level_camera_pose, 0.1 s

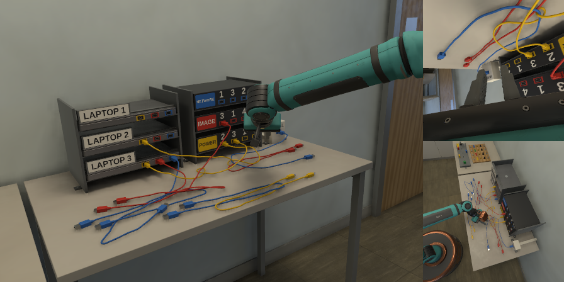R 154 347 1157, 11 65 75, -99 -1 15, 24. Camera 471, -1 30 96, 100 5 0
R539587539511565575401499515024

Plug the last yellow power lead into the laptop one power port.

R545591523541565564416500554024
